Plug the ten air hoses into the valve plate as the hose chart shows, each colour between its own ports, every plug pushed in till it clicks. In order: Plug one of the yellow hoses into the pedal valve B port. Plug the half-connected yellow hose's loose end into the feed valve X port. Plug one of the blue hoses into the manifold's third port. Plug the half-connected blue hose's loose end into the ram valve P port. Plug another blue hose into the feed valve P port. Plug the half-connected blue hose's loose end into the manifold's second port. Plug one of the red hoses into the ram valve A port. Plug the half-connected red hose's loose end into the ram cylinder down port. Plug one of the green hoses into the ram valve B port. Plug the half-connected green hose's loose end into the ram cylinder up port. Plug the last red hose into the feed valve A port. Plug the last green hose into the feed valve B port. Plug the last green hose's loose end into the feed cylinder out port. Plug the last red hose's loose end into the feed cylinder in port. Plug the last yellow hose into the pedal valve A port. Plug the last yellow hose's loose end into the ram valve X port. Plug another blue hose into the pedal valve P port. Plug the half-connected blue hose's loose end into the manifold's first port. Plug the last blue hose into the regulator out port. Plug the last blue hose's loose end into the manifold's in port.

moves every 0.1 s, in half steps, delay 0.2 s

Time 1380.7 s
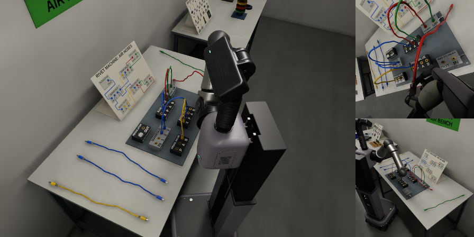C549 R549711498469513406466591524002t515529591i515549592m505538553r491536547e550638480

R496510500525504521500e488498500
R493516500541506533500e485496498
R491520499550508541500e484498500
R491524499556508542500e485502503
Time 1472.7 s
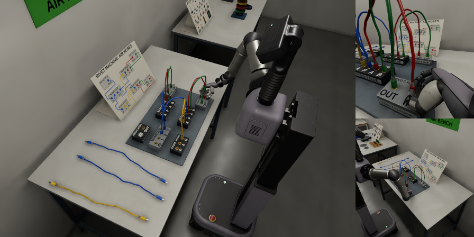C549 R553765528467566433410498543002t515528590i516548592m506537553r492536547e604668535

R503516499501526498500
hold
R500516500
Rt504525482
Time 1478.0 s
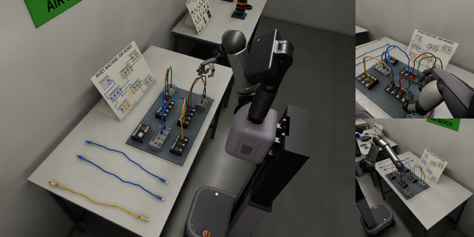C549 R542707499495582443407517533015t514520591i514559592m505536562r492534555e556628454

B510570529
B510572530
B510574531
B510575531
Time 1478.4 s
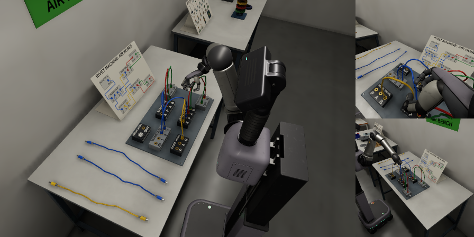C549 R521707469500582443405517525015t514520591i514559592m505536562r492534555e538628425

B511576531
B511576532
B511576532
B510575531
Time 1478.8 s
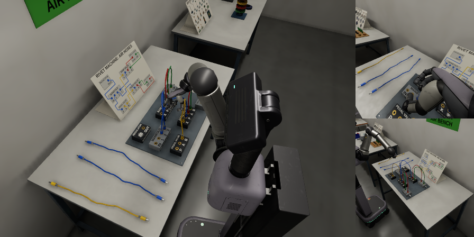C549 R501707434505582444403517517015t514520591i514559592m505536562r492534555e522628391

B510573530
B510571529
B510568528
B510564527
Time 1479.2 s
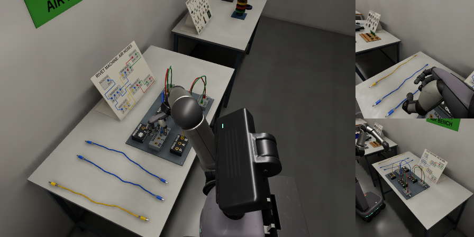C549 R485707397510582444402517508015t514520591i514559592m505536562r492534555e510628357

B509560525
B508556523
B507551521
B507545519
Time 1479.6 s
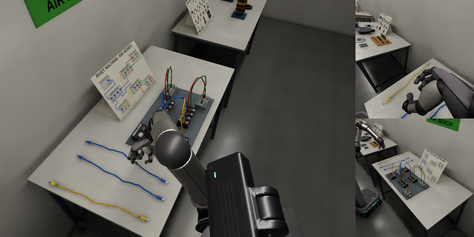C549 R472707362515582445402517500015t514520591i514559592m505536562r492534555e502628328

B506540517
B505534515
B504528512
B504521509
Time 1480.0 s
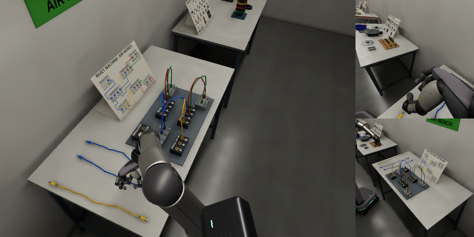C549 R466707340517582446402517495015t514520591i514559592m505536562r492534555e498628308

B503515506
B501508503
hold
hold
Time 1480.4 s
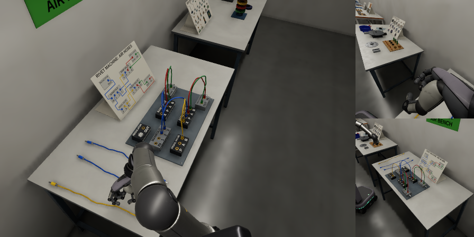C549 R464707331518583447402517493015t514520591i514559592m505536562r492534555e496628300

hold
hold
hold
hold
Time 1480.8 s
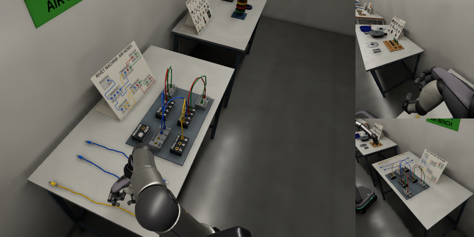C549 R465707332518582446402517493015t514520591i514559592m505536562r492534555e496628300

Re472516484
Re444534470
Re423554457
Re418564457
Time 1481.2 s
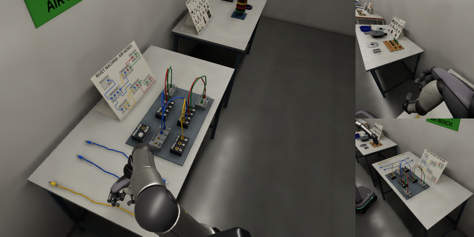C549 R465707332518582446402517493015t514520591i514559592m505536562r492534555e493630298

Re420572463
Re424578467
Re430584473
Re436590479
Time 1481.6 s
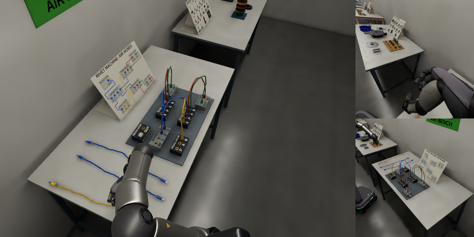C549 R464707332518583447402517493015t514520591i514559592m505536562r492534555e479641291

Re440594484
R499498495506500497500e456580477
R493498492516502488500e475556460
R487498486529502478500e492540435
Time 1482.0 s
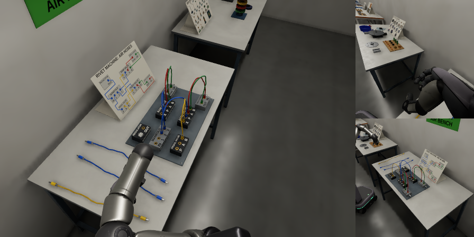C549 R464707332519583447402518493015t514520591i514559592m505536562r492534555e469656288

R484498479541502466500e501540419
R483498478546500460500e504548410
R482498480549500455500e505560415
R483498485549502455500e491616432
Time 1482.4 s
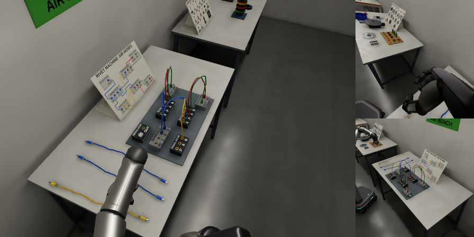C549 R463707330529587461405531498015t514520591i514559592m505536562r492534555e469663275

R485498486549506455500e485658454
R486500485548516456500
R487502486544532461500e499638486
R491500488541548469500e505602496
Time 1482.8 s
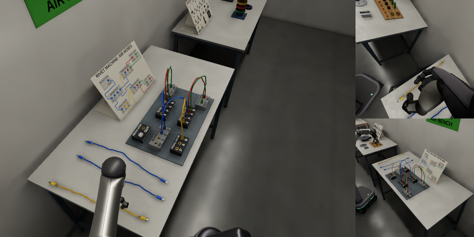C549 R461706329552584485416553512015t514520591i514559592m505536562r492534555e467684266

R498500492539558476500e505590507
R499498495540564484500
R502498497539566488500e508558507
R502498497541566494500e507554511
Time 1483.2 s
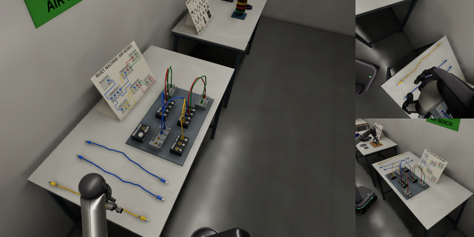C549 R459707328563576488438560551015t514520591i514559592m505536562r492534555e468699266

R503498499541566496500
R503498499544566500500
R504496500546564504500e512536500
R507496500547562507500
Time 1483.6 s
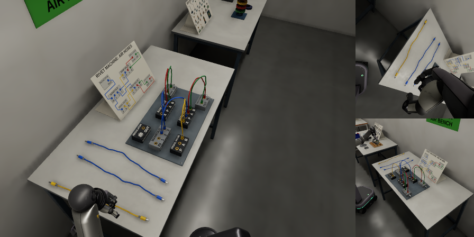C549 R459706327560578483466545583015t514520591i514559592m505536562r492534555e469707267

R509496501548560509500e512542507
R511498504550558510500e513542510
R517500510552552507500e516542505
R524506519547544495500e518540506
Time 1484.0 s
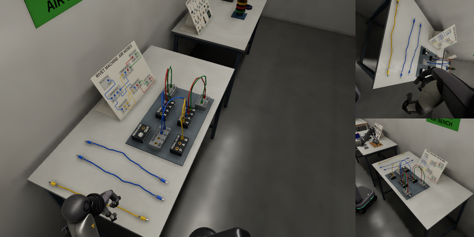C549 R460706328552584485493522597015t514520591i514559592m505536562r492534555e472714267

R539526532532530477500e518540506
R548552544514518464500
R552586549499516462500
R547610543490516469500
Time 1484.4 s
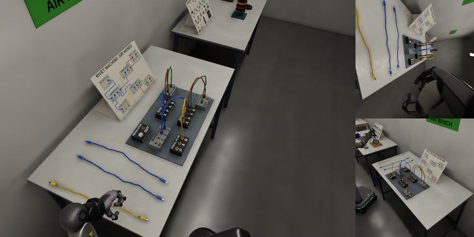C549 R465710333556583493518497598015t514520591i514559592m505536562r492534555e474721269

R534630529488518477500e534558517
R520642517490516485500e542564520
R510648506493512492500e550568522
R506644501496508495500e554566522
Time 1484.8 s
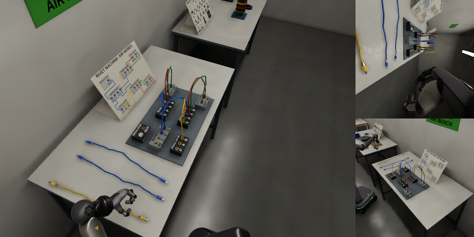C549 R471727338566573484526498597015t514520591i514559592m505536562r492534555e479730272

R504632498e552558519
R504614498e546548517
R501590498e534534513
R501566498e524520507
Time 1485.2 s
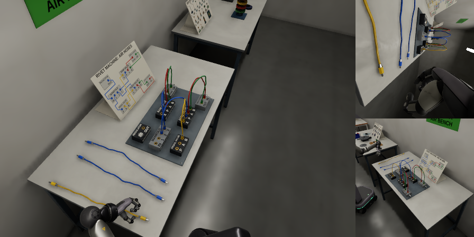C549 R472750339568570479530500595015t514520591i514559592m505536562r492534555e488740275

R501538498
R501518498
hold
hold
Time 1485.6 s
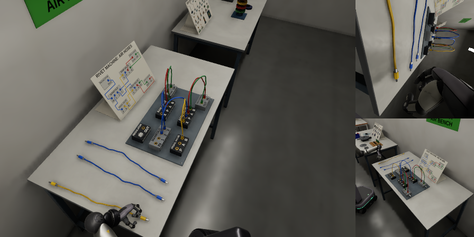C549 R472761339568570479530500595015t514520591i514559592m505536562r492534555e491743276

hold
R507498511e495496497
R514498524e490492497
R519498532501498503500e490494501
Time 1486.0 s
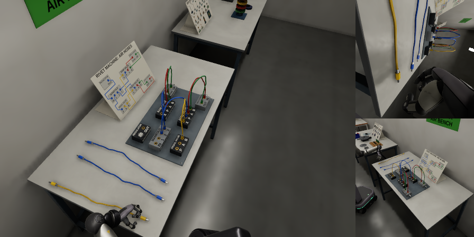C549 R472762339568571479530500595015t514520591i514559592m505536562r492534555e491743276

R519498532e490492501
R513498521e493494500
R507498511
hold
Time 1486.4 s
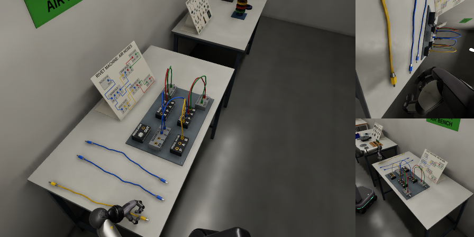C549 R475762344567571479529500596015t514520591i514559592m505536562r492534555e489741276

hold
hold
R501520498
R503542499500502500500
R503558499e513512505
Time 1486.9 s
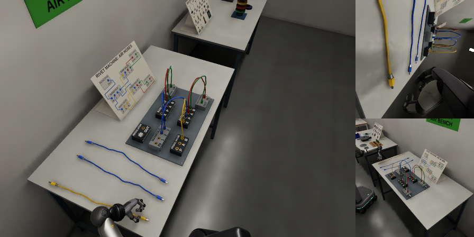C549 R475762345567571480529500596015t514520591i514559592m505536562r492534555e489741276

R503560499e512514507
R503554499e512512507
R501548498500500500500e509508505
R501538498
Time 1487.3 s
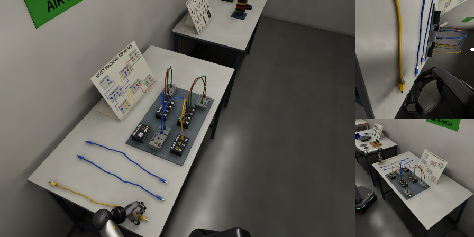C549 R476772345567571479530500595015t514520591i514559592m505536562r492534555e491743277

R501528498
R501516498
hold
hold
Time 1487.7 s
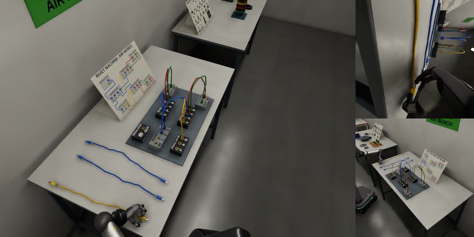C549 R476777345567571479530500595015t514520591i514559592m505536562r492534555e492744277

hold
R501498498t501505500i501495500
R501496498
Ri501495500
R499496497i500495500
